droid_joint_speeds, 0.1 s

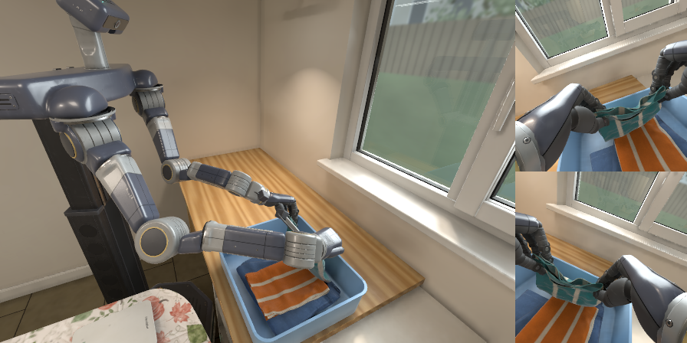R joints 39 55 -42 40 85 -63 -47, 661 -282 1009, 5 43 -90, 89 40 24, 0, tips 15 36 125, 20 51 126, 4 51 126, -12 47 122, -28 88 110. L joints -54 46 20 50 -56 -55 80, 608 -164 1008, 35 -25 -90, -89 -39 -24, 1, tips 15 -36 126, 23 -51 126, 3 -53 127, -12 -47 122, -28 -49 109. Torso joints 727. Base. Camera 439 -789 1542, 7 88 -46, 100 -8 0

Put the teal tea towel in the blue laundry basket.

[0.10, -0.10, -0.01, 0.06, -0.04, -0.05, -0.02, 1.00, 0.000, 0.000, 0.000, 0.000, 0.000, 0.000, 0.000, 0.000, 0.000, 0.000, 0.000, 0.000, 0.000, 0.000, 0.000, -0.08, -0.06, -0.01, -0.02, -0.02, -0.05, 0.17, 1.00, 0.000, 0.000, 0.000, 0.000, 0.000, 0.000, 0.000, 0.000, 0.000, 0.000, 0.000, 0.000, 0.000, 0.000, 0.000, 0.000, 0.000, 0.000, 0.00]
